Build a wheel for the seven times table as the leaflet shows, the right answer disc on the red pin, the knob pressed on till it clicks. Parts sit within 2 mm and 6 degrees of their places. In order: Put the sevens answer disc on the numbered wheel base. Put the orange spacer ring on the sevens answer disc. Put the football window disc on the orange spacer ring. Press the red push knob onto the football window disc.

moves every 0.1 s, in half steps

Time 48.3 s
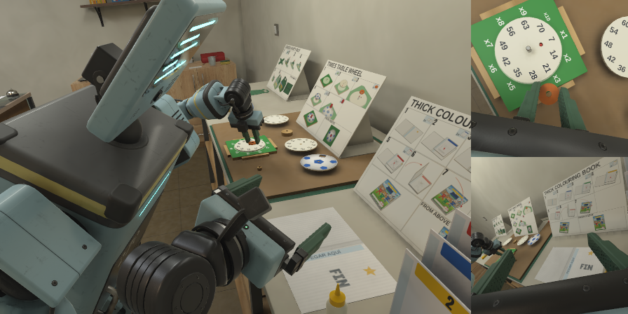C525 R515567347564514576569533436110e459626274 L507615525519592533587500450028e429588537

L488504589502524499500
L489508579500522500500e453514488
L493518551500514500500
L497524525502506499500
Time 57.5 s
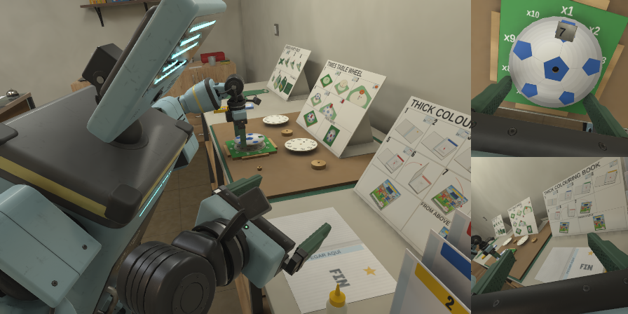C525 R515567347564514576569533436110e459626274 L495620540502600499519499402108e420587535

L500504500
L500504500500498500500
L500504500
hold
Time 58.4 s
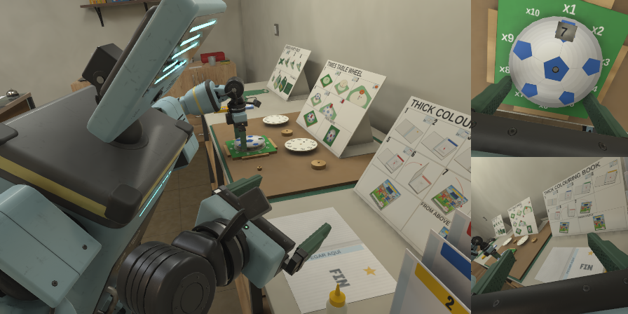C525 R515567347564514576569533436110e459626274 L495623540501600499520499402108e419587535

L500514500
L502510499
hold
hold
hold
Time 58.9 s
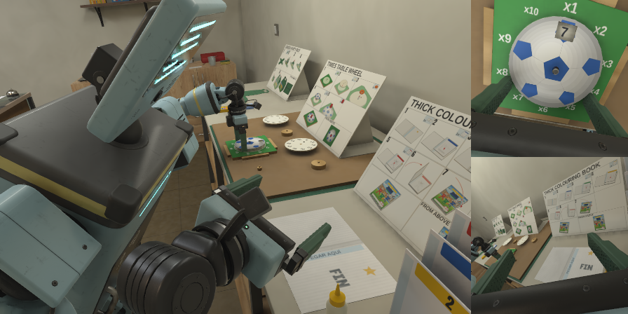C525 R515567347564514576569533436110e459626274 L495625540501600499520499402108e419587535

L500500500500500500510
hold
hold
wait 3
L490488499501500497500
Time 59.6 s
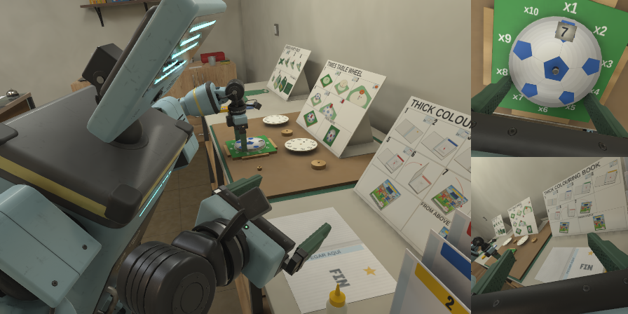C525 R515567347564514576569533436110e459626274 L495625540501600499520499402110e419587535

L485474495502498496460
L500458488505492490460
L526450482510488485460
L558468468510488482460
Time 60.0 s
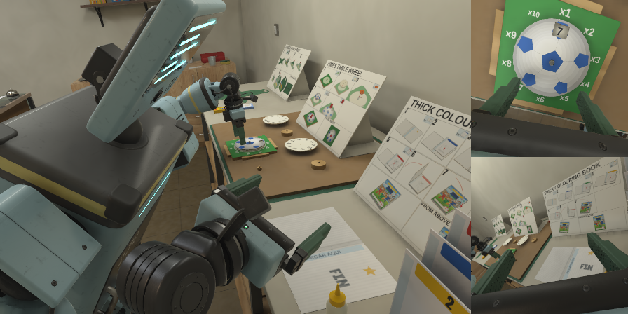C525 R515567347564514576569533436110e459626274 L496617537509600504525502403078e418588535

L583490455511486479465
L593500449510486478500
L594500446512486477500e560474511
L592502447512484477500
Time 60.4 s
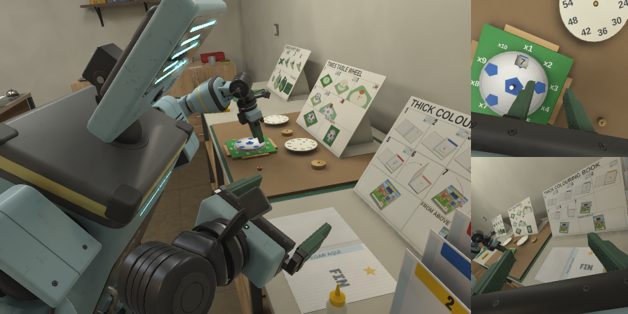C525 R515567347564514576569533436110e459626274 L515615526524596514535504407043e430584537

L592502447512486477500
L593500449512486477500
L593500449512486477500
L593500449512484477500
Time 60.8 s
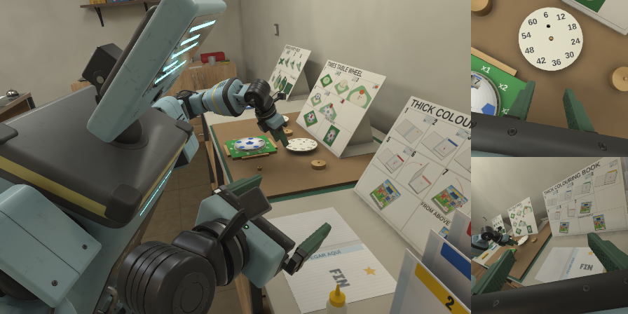C525 R515567347564514576569533436110e459626274 L535616515538589525546505411043e447579538

L593498449512484477500
L592498447512486477500
L590498448512486477500
L591498450512486477500
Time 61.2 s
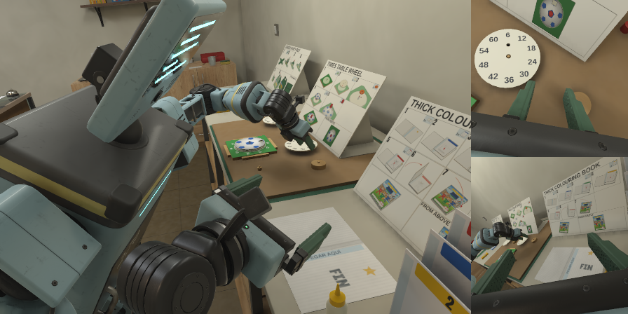C525 R515567347564514576569533436110e459626274 L555616503549579537557504418043e469574532

Re498500501 L592498452512486477500e598490453
L594500458510486478500e595492448
L594500470509488480500e584486445
L591498485506492487500
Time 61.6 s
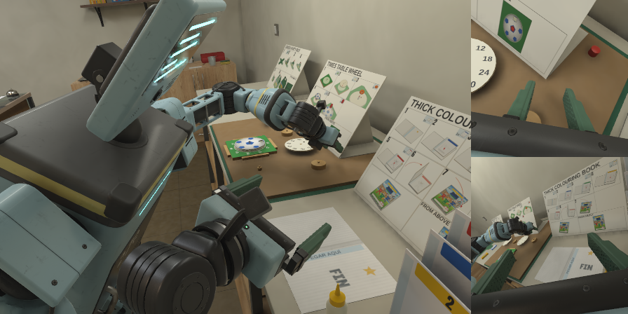C525 R515567347564514576569533436110e459626274 L575616494556567548565501424043e489571521

L586500495
L581504507
L581504514
L581504519
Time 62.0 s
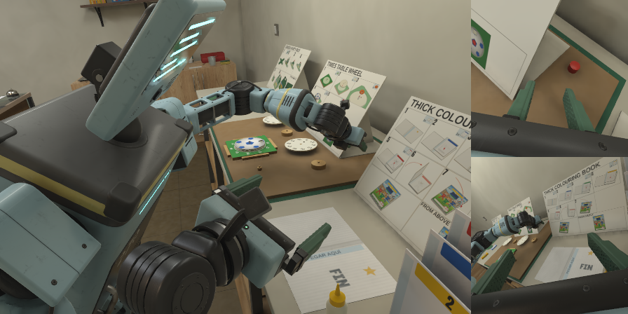C525 R515567347564514576569533436110e459626274 L594616494557566550566500425043e499569511

L580504520
L578504521e542510449
L575504520e541518448
Re502500499 L561504517
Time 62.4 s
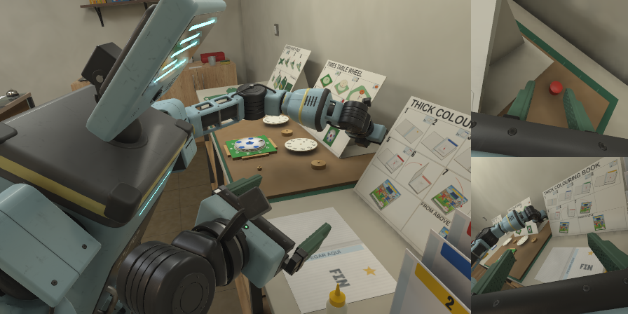C525 R515567347564514576569533436110e459626274 L611617498557565550566500425043e508571499

L543500514
L521496508
L503506505498500501500
hold
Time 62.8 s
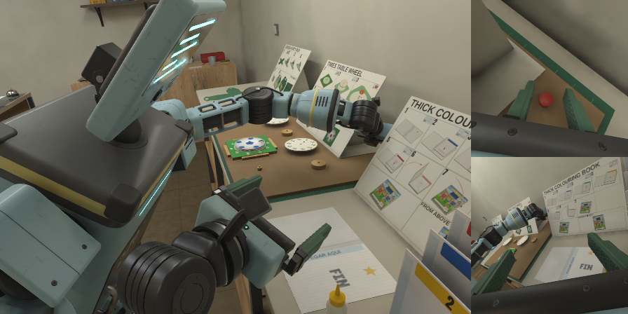C525 R515567347564514576569533436110e459626274 L617618499557566550566500425043e512572494

hold
hold
hold
L502516499
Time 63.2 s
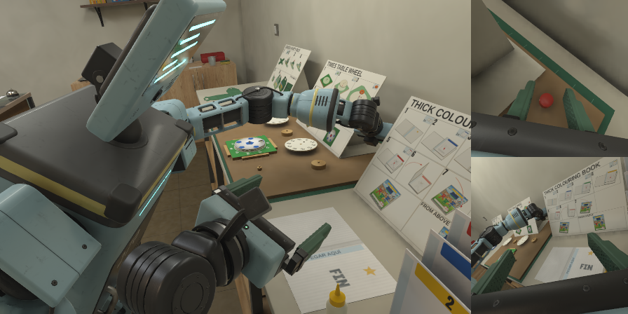C525 R515567347564514576569533436110e459626274 L617618500557566549566500425043e511572494

L503532498
L503536498
L500530500e502520499
L499526498
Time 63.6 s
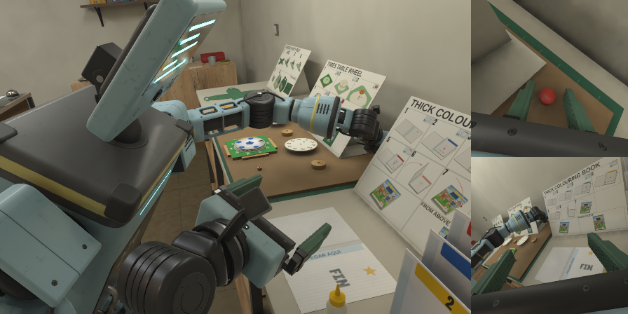C525 R515567347564514576569533436110e459626274 L617625499557566549566500425043e512575493

L500522500
L500514500
hold
L500500500
hold
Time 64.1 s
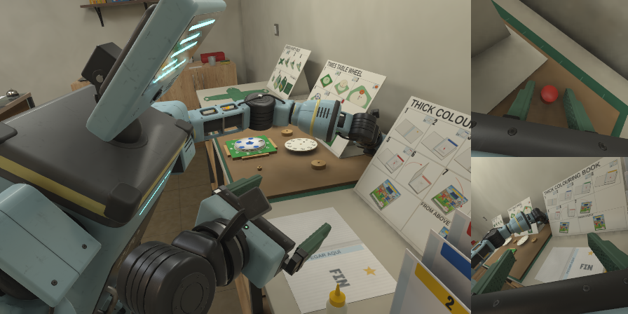C525 R515567347564514576569533436110e459626274 L617627499557566549566500425043e512577493

L500500500500500500468
hold
hold
hold
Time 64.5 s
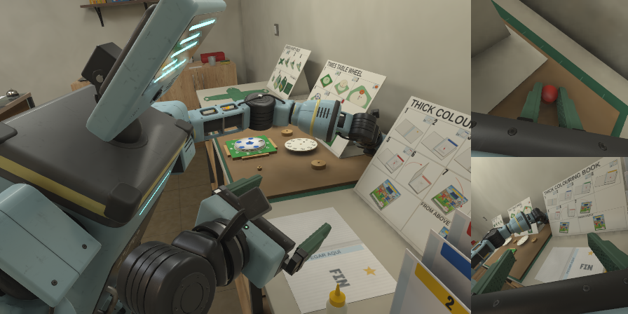C525 R515567347564514576569533436110e459626274 L617628499557566549566500425023e512577493

hold
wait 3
L500474500
L497450499
L486438497
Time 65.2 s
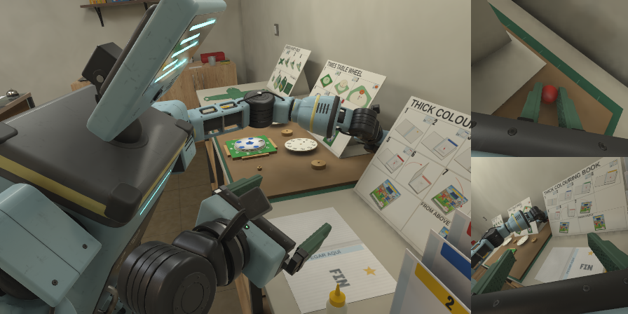C525 R515567347564514576569533436110e459626274 L617622499557566549566500425022e512574494

L471442494
L446454488e467478550
L421468485
L404482488
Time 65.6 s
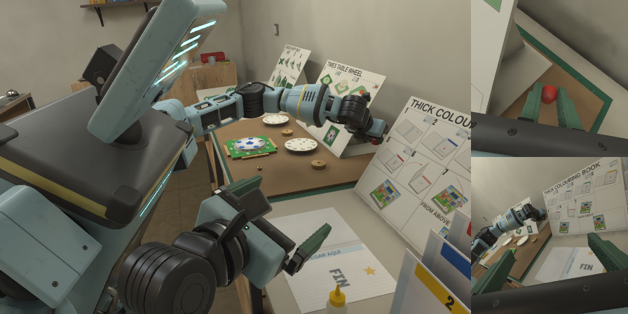C525 R515567347564514576569533436110e459626273 L606612497557566549566500425022e505569504

L399490495501500502500
L402500512501504502500
L404502527500508500500e424514571
L407504539500510500500e414524570
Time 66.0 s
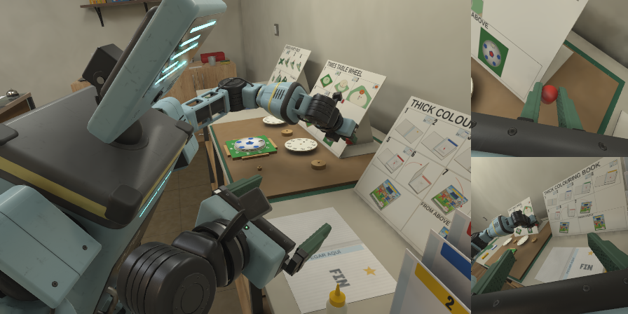C525 R515567347564514576569533436110e459626274 L584611498559565548563500423023e490568519

L409506547501510502500
L412506548500510500500
L412506548500510500500
L411506551500510500500
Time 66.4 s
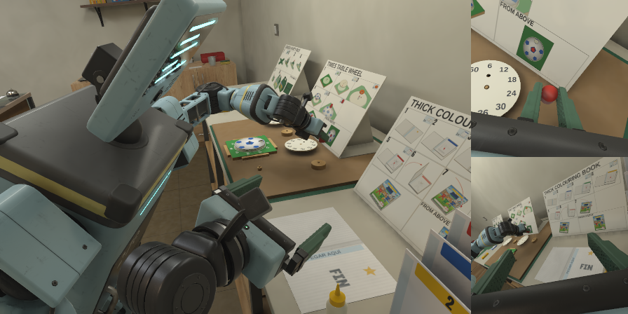C525 R515567347564514576569533436110e459626274 L565611509562565543557500418023e469573532

L413504550500510500500
L412504548501510502500
L412506548501510502500
L412506548498510501500e372540504
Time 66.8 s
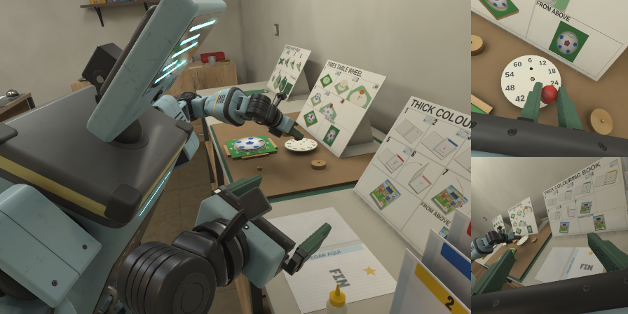C525 R515567347564514576569533436110e459626274 L546612520565565538551500414023e443582538

L412504548498510501500e372536493
L412504548500510500500e378536480
L412504548500510500500e379532470
L413506545500510500500e383526460
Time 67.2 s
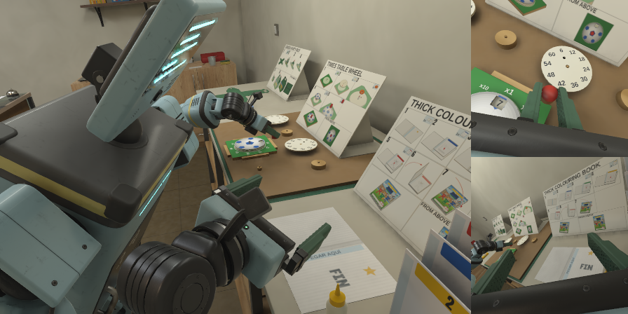C525 R515567347564514576569533436110e459626274 L529613529568566534545500411023e416590534

L413506545500510500500e388520453
L417506545500510500500e402514449
L427508541500510500500e419510451
L451518527500506500500e448508464
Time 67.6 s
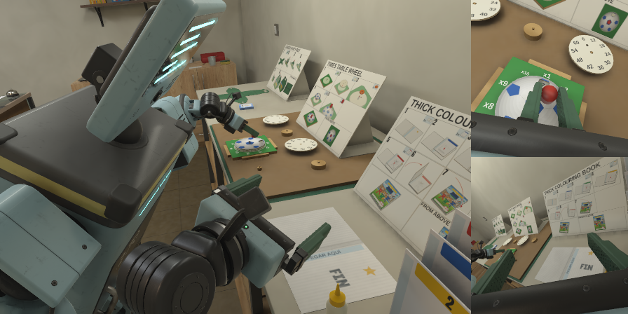C525 R515567347564514576569533436110e459626274 L508614540570566528537500407023e394594523

L475526513e473508479
L491520505e490502492
hold
L500502500
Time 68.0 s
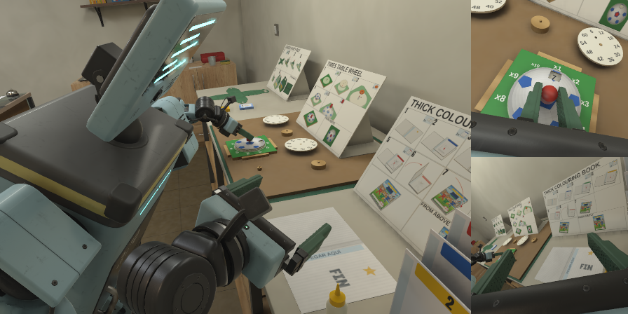C525 R515567347564514576569533436110e459626274 L505618542570566527536500407023e390594521

hold
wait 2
L499502498
L499506498
L500512500
